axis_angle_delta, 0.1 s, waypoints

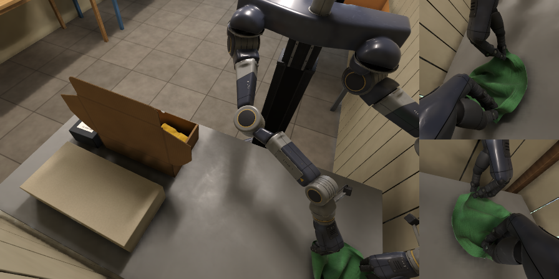R 538 274 827, 0 0 -100, 66 75 -1, 0, tips 16 50 122, 21 56 127, 3 45 123, -13 47 122, -28 49 110. L 552 416 827, 0 0 -100, -52 85 0, 0, tips 16 -37 125, 22 -51 126, 7 -50 126, -12 -47 122, -28 -49 109. Base. Camera 858 -24 1642, -55 -21 -81, -40 92 4

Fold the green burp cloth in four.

right position: 0.4 -0.9 3.0; rotation: 0.12 -0.11 0.99 0.7; thumb: 0.4 2.9 -1.8; index: -0.2 -2.6 -1.2; middle: 0.2 -0.5 -0.3; ring: 0.0 0.1 0.0; little: 0.0 0.0 0.0
left position: 0.0 0.0 3.0; gripper: 0.0; thumb: 0.4 -3.9 -2.0; index: -0.4 2.3 -1.1; middle: -0.2 1.2 -0.6; ring: 0.0 0.0 0.0
base: -0.1 -0.1 0.0
